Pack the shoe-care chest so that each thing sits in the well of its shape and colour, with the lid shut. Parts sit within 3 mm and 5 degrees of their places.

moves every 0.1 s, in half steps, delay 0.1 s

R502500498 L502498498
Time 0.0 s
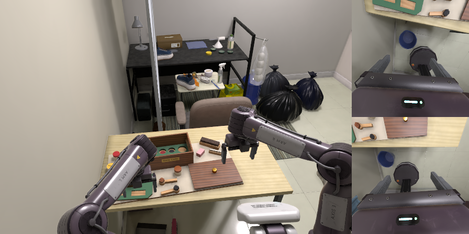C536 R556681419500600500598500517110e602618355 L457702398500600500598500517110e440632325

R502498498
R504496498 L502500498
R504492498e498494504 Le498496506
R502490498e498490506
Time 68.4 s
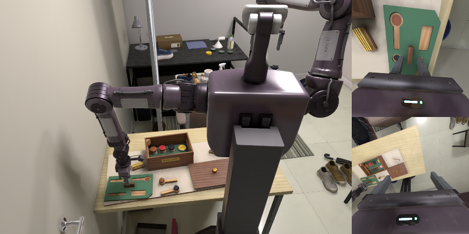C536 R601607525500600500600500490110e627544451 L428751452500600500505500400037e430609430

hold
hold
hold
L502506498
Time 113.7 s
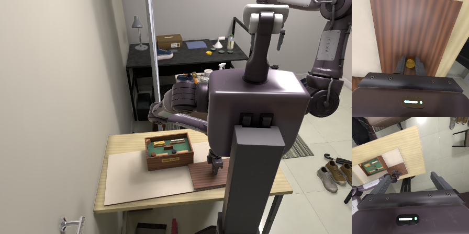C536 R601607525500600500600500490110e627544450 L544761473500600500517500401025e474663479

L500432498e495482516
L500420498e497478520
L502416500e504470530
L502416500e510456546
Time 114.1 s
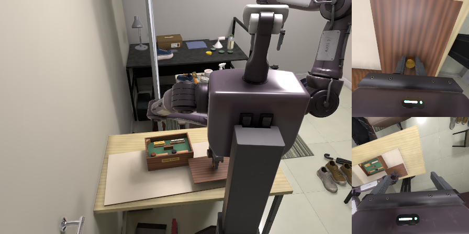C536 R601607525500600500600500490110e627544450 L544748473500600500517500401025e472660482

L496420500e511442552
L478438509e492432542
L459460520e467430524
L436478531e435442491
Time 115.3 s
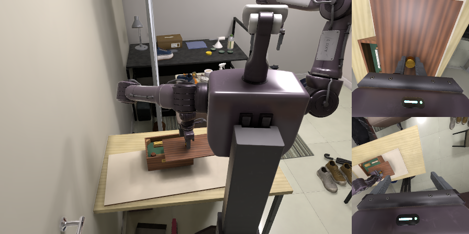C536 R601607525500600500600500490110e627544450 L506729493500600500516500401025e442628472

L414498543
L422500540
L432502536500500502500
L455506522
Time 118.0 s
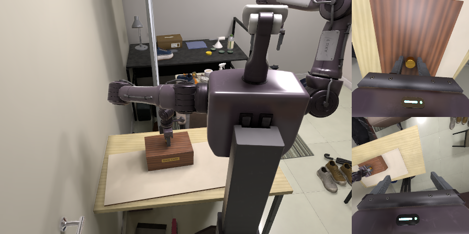C536 R601607525500600500600500490110e627545450 L480737507499600500516500401037e437625464

L502490496
L502474498
L502452496
L507436490500500500540
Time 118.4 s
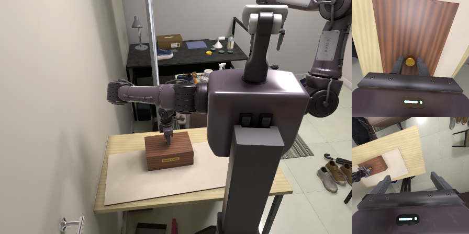C536 R601607525500600500600500490110e627545450 L480733507499600500516501401037e437624463

L515428479500500500540
L517426477498500500540
L513426483498500502540
L510428491500500502540
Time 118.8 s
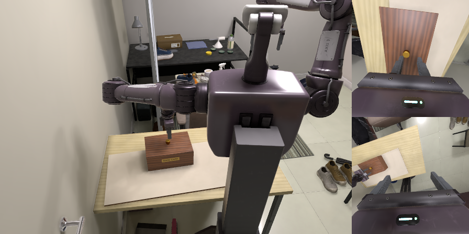C536 R601607525500600500600500490110e627545450 L483717503499600500516500401042e434619457

L504436496500500500540
L502452498500500500540
L502474498500500500532
L502488498
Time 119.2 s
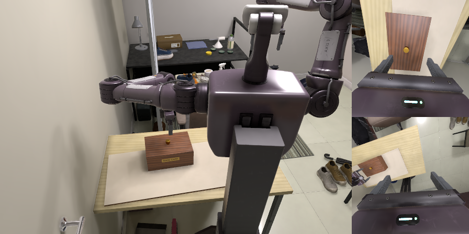C536 R601607525500600500600500490110e627545450 L484705503499600501516501401100e433617454

hold
hold
hold
hold
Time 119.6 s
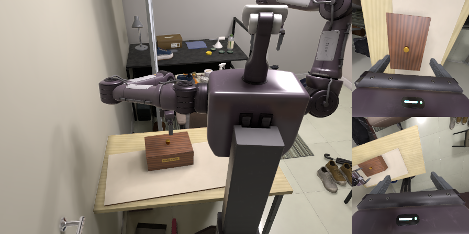C536 R601607525500600500600500490110e627545450 L484704503499600500516501401110e433616454

hold
hold
hold
hold
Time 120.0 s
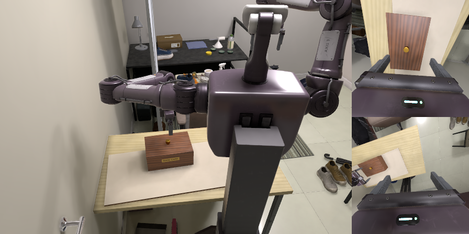C536 R601607525500600500600500490110e627545450 L484704503499600500516501401110e433616454

hold
hold
hold
hold
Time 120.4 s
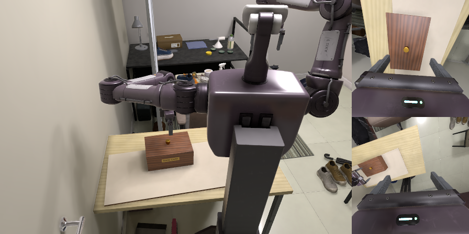C536 R601607525500600500600500490110e627545450 L484704503499600500516501401110e433616454

done
